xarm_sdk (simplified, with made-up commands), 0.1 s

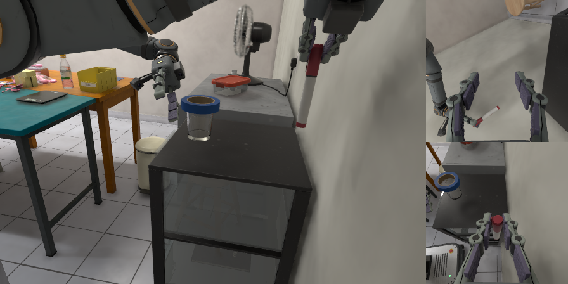R 630 37 297, 14 77 -62, 99 -17 0, 18. L 369 189 149, 18 -91 -38, 32 42 -85, 63. Camera 479 -399 329, 0 91 -41, 100 2 6
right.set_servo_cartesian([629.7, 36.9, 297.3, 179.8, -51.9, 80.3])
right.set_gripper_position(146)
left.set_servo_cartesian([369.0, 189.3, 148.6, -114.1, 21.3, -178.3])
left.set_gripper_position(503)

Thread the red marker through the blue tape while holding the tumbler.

right.set_servo_cartesian([629.8, 37.0, 297.1, 179.7, -51.9, 80.3])
right.set_gripper_position(4)
left.set_servo_cartesian([349.0, 211.1, 142.2, -108.3, 11.1, -172.7])
left.set_gripper_position(776)
